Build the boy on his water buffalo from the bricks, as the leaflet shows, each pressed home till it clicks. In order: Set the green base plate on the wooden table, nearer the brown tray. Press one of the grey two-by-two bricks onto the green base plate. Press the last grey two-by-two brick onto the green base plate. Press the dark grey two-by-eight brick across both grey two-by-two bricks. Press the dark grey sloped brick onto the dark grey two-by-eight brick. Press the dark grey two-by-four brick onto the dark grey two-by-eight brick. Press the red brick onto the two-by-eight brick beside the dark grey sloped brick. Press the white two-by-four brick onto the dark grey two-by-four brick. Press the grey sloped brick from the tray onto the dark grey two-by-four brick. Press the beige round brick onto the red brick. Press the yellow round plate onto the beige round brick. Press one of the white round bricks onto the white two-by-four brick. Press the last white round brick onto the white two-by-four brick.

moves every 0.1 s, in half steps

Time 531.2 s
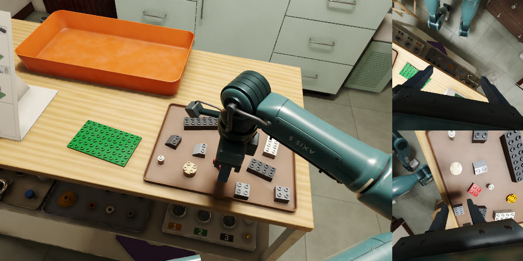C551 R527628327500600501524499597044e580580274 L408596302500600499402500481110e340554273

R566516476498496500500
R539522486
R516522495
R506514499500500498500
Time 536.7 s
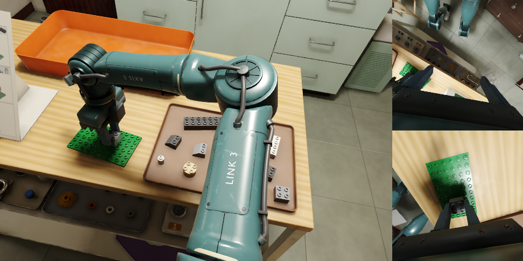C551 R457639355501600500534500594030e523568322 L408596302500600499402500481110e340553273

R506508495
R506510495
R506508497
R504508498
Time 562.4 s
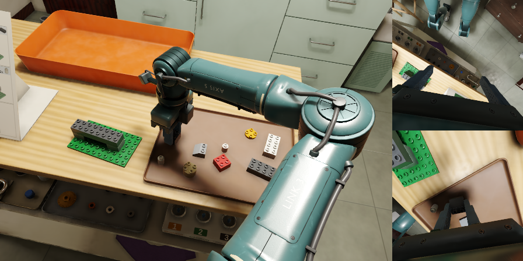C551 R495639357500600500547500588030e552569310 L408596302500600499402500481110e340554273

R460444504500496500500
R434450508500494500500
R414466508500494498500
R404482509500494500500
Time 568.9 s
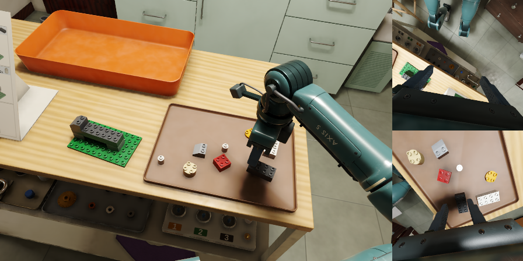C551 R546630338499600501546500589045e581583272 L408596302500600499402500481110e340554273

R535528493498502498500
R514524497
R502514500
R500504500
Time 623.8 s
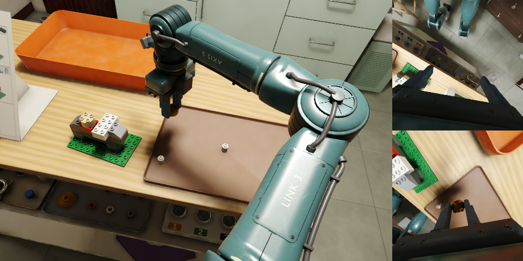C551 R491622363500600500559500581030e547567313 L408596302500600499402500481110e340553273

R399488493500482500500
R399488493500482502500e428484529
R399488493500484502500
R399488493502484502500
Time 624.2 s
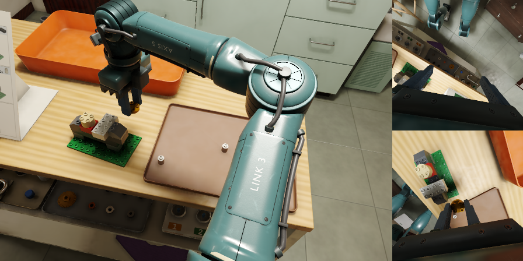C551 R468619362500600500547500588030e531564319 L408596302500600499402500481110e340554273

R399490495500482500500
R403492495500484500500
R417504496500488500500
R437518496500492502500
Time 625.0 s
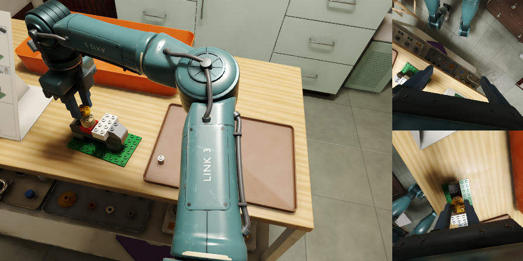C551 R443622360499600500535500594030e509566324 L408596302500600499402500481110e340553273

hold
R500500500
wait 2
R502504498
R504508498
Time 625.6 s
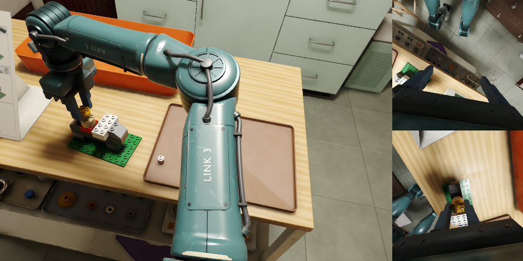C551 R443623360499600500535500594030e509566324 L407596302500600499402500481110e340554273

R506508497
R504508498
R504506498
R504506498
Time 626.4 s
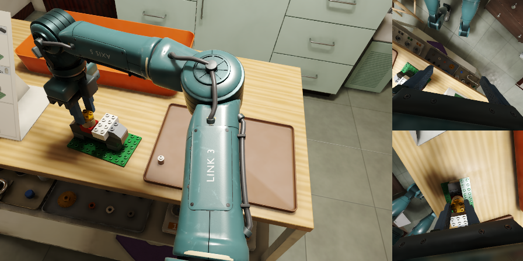C551 R444625359499600500535500594030e511567324 L407596302500600499402500481110e340553273

R500520500
R500524500
R500522500
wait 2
R500510500500500500500
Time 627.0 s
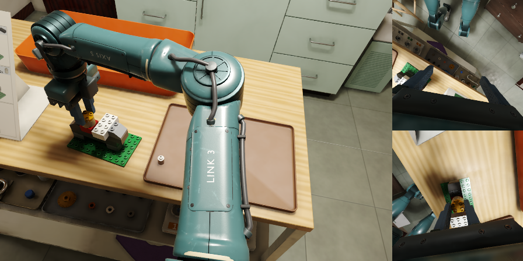C551 R444626359499600501535500594030e511568324 L408596302500600500402500481110e340554273

R500502500500500500512
R500500500
hold
hold
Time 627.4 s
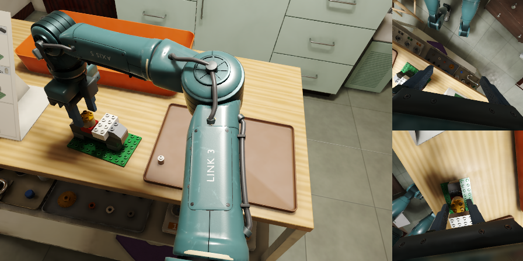C551 R444626359499600501535500594042e511567324 L407596302500600499402500481110e340554273

hold
hold
R500490500
R504480500
R514468495
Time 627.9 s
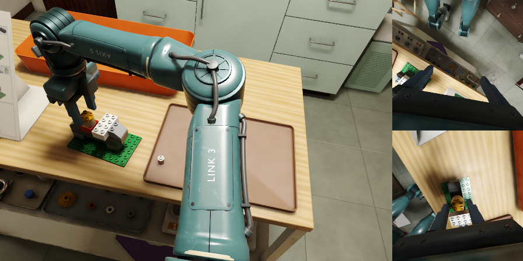C551 R444624359499600501535500594042e511566324 L407596302500600499402500481110e340553273

R527464489500502500500e527474489
R551480481500504500500
R574500473500504500486
R586516470500506500500
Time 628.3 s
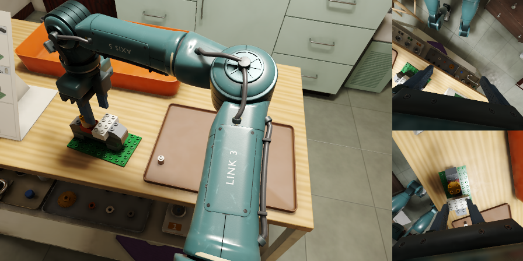C551 R455619355499600501537499593039e523563321 L407596302500600499402500481110e340554273

R585524468498506500500
R585526468498506498500
R585526468498506498500
R581528468500506498500
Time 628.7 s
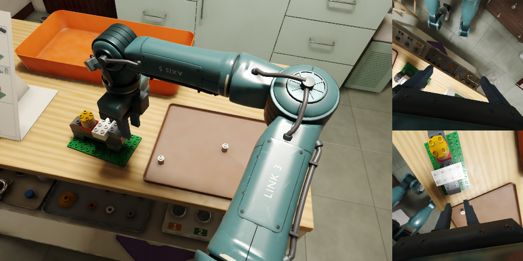C551 R474625348499600500542500591028e542566315 L407596302500600499402500481110e340554273

R576530473500506498500
R560534478e551514469
R541538484498504500500
R521532492
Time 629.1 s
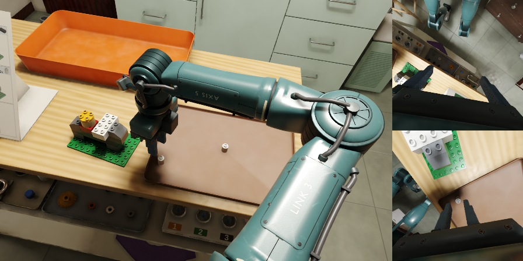C551 R488632343500600500545500589028e554570308 L408596302500600499402500481110e340554273

R508522497
R502510500
R500504500
hold
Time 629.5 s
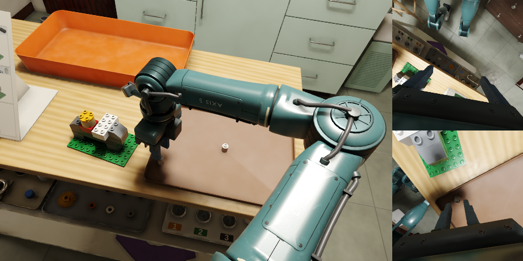C551 R489635343500600500545500589028e555571308 L407596302500600499402500481110e340554273

R500500500
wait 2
R500504500
R500508500
R498518498
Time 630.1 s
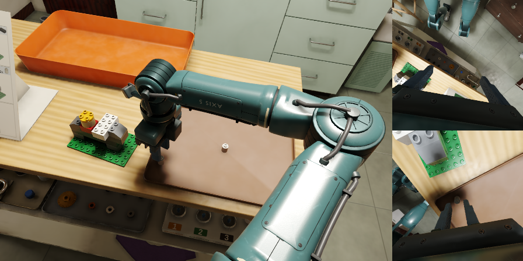C551 R489636343500600500545500589028e555571308 L408596302500600499402500481110e340554273

R498526498
R498530498
R500528500
R500520500
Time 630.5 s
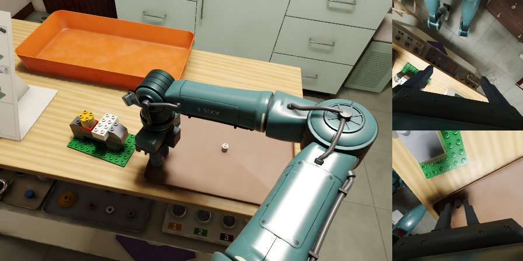C551 R488642343500600500545500589028e554574309 L408596302500600499402500481110e340554273

R500512500
R500506500
hold
hold
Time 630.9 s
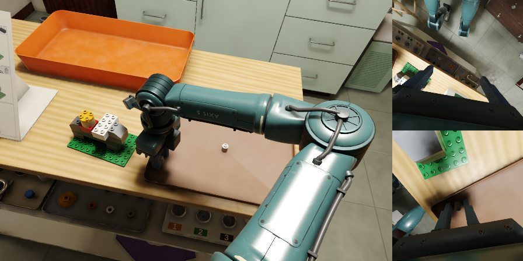C551 R489644343500600500545500589028e554575309 L408596302500600499402500481110e340554273

R500500500500500500472
hold
hold
hold
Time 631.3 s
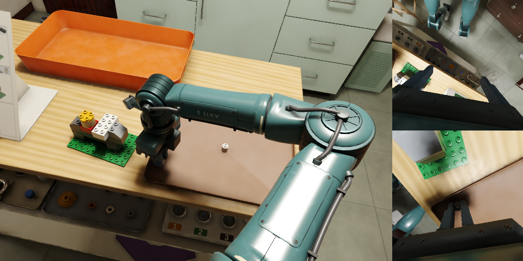C551 R489644343500600500545500589014e554575309 L408596302500600499402500481110e340554273

hold
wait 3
R500490500
R500476500
R500456502
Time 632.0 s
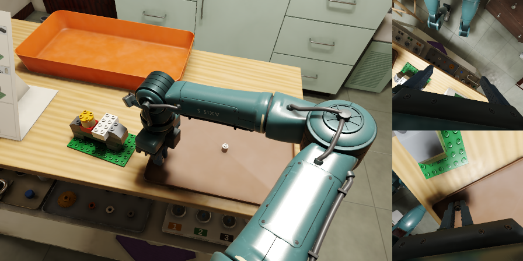C551 R489641343500600500545500589014e555574309 L408596302500600499402500481110e340554273

R496438504500498500500
R479424512500496500500e478462506
R458420524500494500500
R437436538500492500500
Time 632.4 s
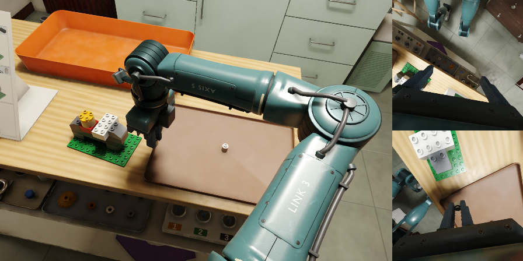C551 R484626345500600500543500590014e550567310 L408596302500600499402500481110e340554273

R424454547500492500500
R416464552500492500500
R416470550500492502500
R428490543502494502500
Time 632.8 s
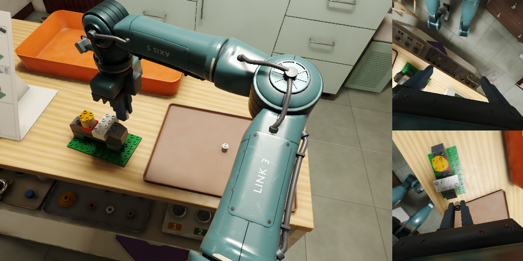C551 R466617356499600499537501593014e531563319 L407596302500600499402500481110e340554273

R445508533502496500500
R468518519
R487522507
R498514502
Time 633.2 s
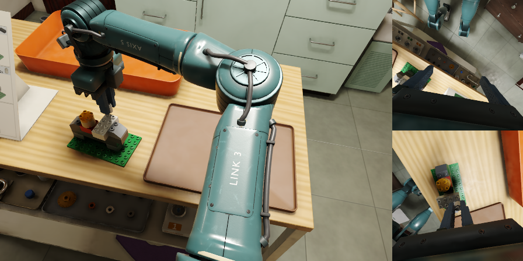C551 R458620361500600500535500594014e522565322 L407596302500600499402500481110e340554273

hold
hold
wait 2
R504504500
R506508497
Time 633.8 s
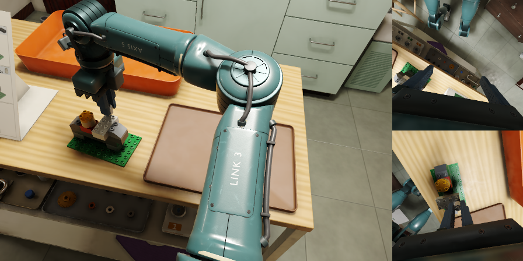C551 R458621361499600500535500594014e523565322 L407596302500600499402500481110e340554273

R504510498
R504508498
R504506498
R504506498
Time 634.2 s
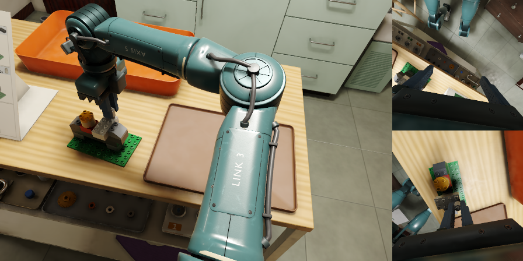C551 R459622360499600500535500594014e524566322 L407596302500600499402500481110e340554273

R502506498
R500504498
R500508500
R500510500
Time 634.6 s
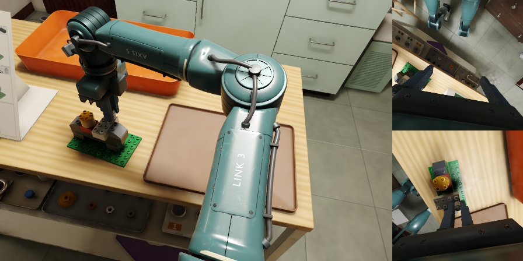C551 R459624360499600500535500594014e525566322 L408596302500600499402500481110e340554273

R500510500
R500508500
R500508500
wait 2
R500504500
R500500500500500500511
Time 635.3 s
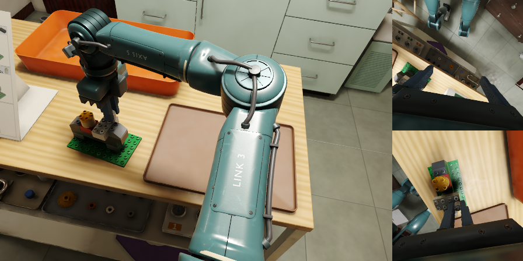C551 R459624360499600500535500594014e525566322 L408596302500600499402500481110e340554273

hold
hold
hold
hold
hold
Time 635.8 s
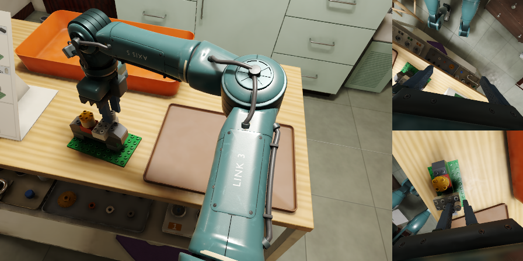C551 R459624360499600500535500594025e525566322 L407596302500600499402500481110e340554273

R502488500
R504476500
R518460500e511476491
R538454497500502500500
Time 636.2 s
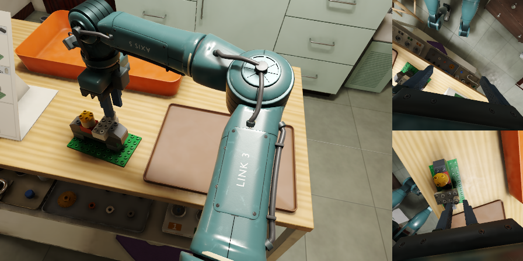C551 R461619360499600500535500594025e526564321 L407596302500600499402500481110e340554273

R568472492500504500500
R591500490500504500503
R604518490500504500500
R604522490498504500500
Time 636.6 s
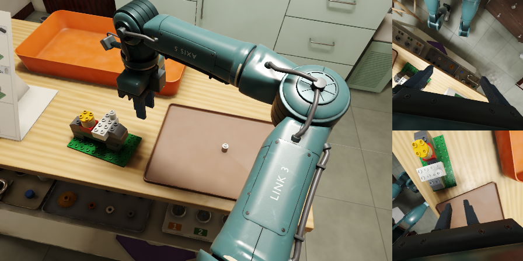C551 R483618358499600501539500592028e542564314 L408596302500600499402500481110e340554273

R603524488498504498500
R605526488500504498500
R603526489500504500500e568518450
R601524489500506500500
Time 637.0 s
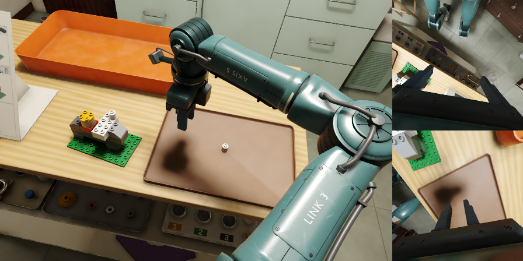C551 R506623355499600500542500591028e559569304 L408596302500600499402500481110e340553273

R602524491
R600528491500504498500
R583534490498504498500
R560538493
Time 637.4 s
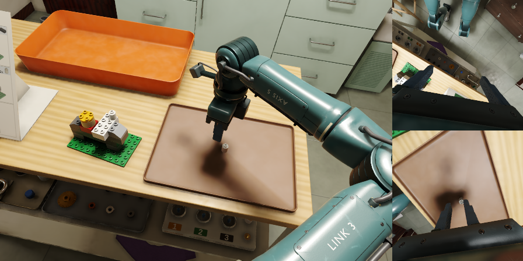C551 R526630353500600500544500590028e570575293 L408596302500600499402500481110e340553273

R534536497500502500500
R514526501
R502514500
R500504500
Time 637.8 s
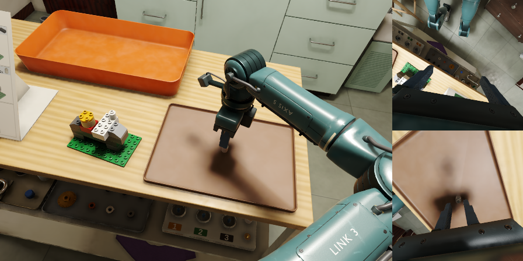C551 R529635353500600500545500589028e572578291 L407596302500600499402500481110e340553273

hold
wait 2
R500504500
R500510502
R502520502
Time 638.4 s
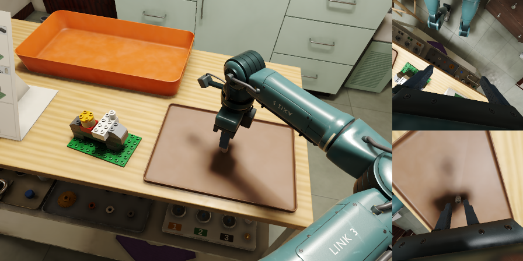C551 R529636353500600500545500589028e571578291 L408596302500600499402500481110e340553273

R502526502500502498500
R502530500
R500530500
R500522500
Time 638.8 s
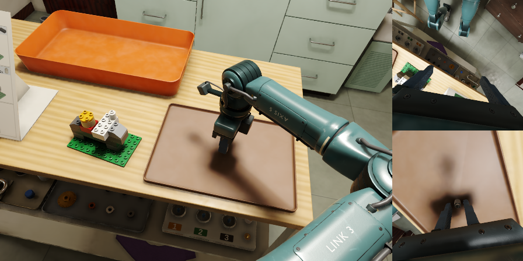C551 R529642353501600500546500589028e571579292 L408596302500600499402500481110e340553273

R500512500
hold
hold
R500500500500500500472
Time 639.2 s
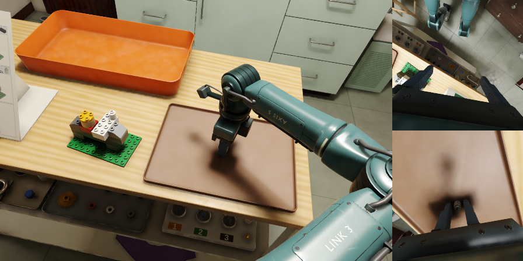C551 R529644353501600500546500589028e571580292 L408596302500600499402500481110e340553273

hold
hold
hold
hold
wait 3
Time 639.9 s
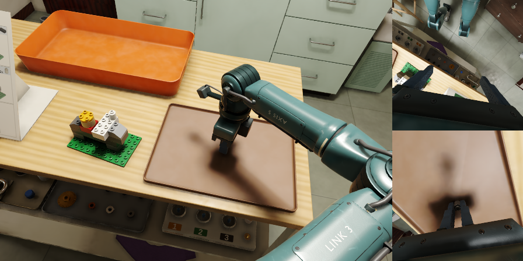C551 R529644353501600500546500589014e571580292 L408596302500600499402500481110e340553273

R498490500
R500478500
R500458500
R498440500500498500500e500478496
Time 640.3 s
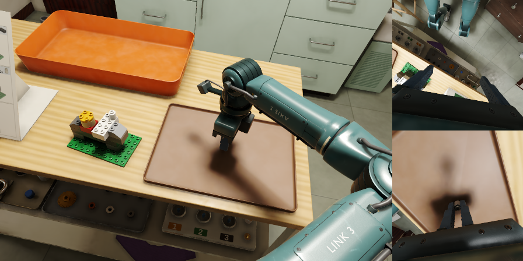C551 R529639353501600500546500589014e571579291 L408596302500600499402500481110e340553273

R486424499500496500500
R468416499500496500500
R440432498
R417458496500498500500
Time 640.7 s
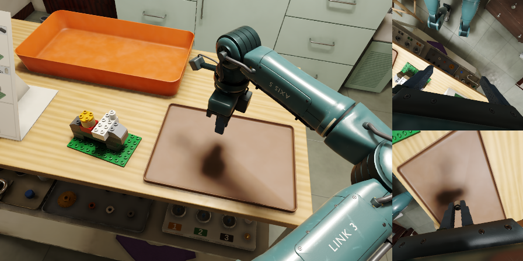C551 R521622353500600500544500590014e568573294 L408596302500600499402500481110e340554273

R403474497500496500500
R399482495500496500500e450472547
R399484495500496500500e446472545
R399484495500496500500e440472544
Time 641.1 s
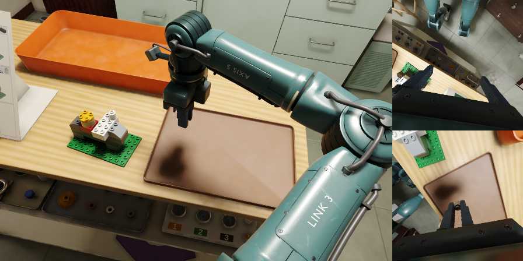C551 R502618352501600501541499591014e557567304 L408596302500600499402500481110e340553273

R399484495500496502500e436474542
R399482495500496502500
R399484495
R399486495500496500500
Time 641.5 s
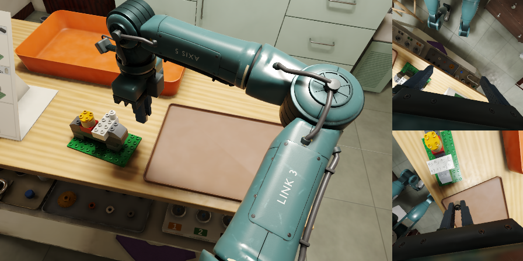C551 R480614351500600500539499592014e542562313 L408596302500600499402500481110e340554273

R401488495
R405498495500496500500
R427520497
R452540498500498502500e463508513
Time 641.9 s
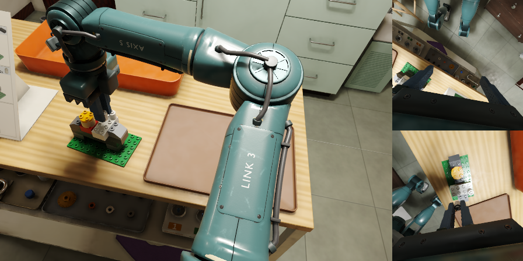C551 R457614350501600500536500593014e526560320 L407596302500600499402500481110e340554273

R478538500
R494526501
R500514500
hold
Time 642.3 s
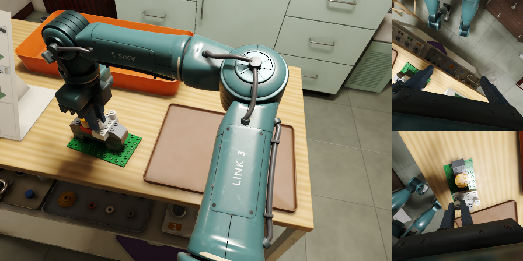C551 R454620350500600500535500594014e523562321 L408596302500600499402500481110e340554273

hold
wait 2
R502504500
R504508498
R506508495
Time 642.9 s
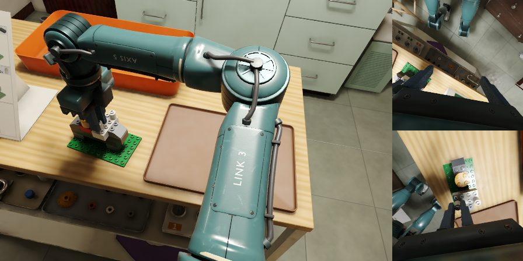C551 R455621349500600500535500594014e524562321 L407596302500600499402500481110e340554273

R504508496
R502508498
R502506498
R504504498
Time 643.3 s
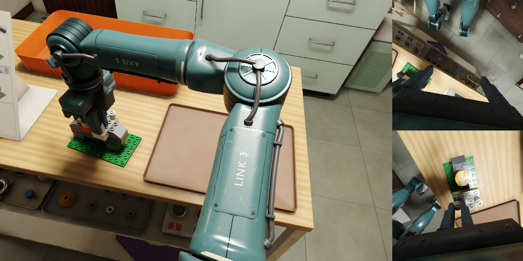C551 R455623349500600500535500594014e525563321 L407596302500600499402500481110e340554273

R502506500
R500508500
R500512500
R500512500
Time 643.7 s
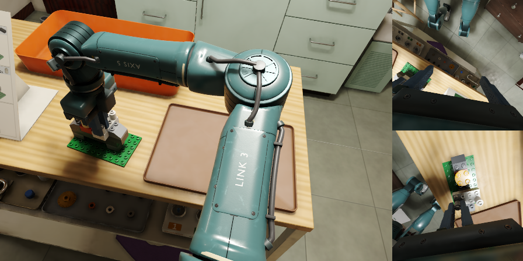C551 R455624349500600500535500594014e525564321 L408596302500600499402500481110e340553273

R500510500
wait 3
R500504500
R500500500500500500511
hold
hold
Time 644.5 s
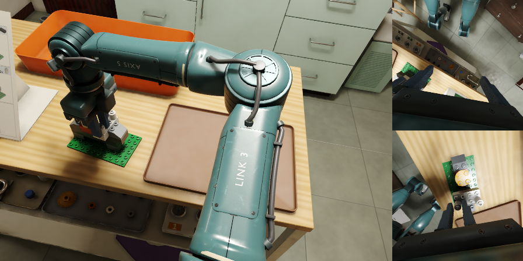C551 R455624349500600501535499594025e525564321 L407596302500600499402500481110e340554273

hold
hold
hold
R500490502
R500480502
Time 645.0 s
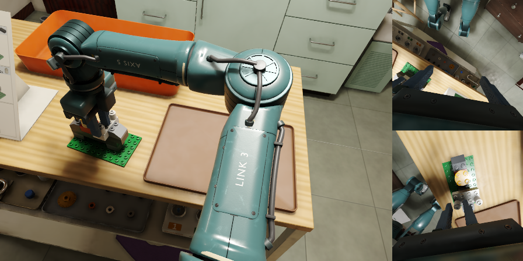C551 R456622349500600501536499593025e525563321 L408596302500600499402500481110e340554273

R500468500500492500500
R500462498500482500540
R498464500500468500540
R494470501500454500540
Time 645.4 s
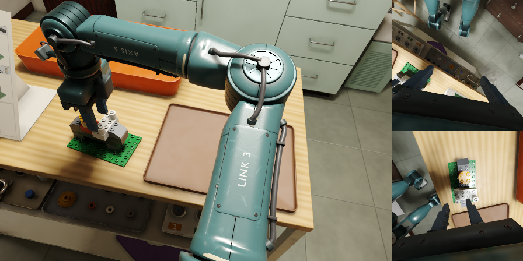C551 R455615349500600501518499598043e525561320 L408596302500600499402500481110e340554273

R492472501500446500538
R490474499500444500500
R488476499500444500500
R486476499500444500500
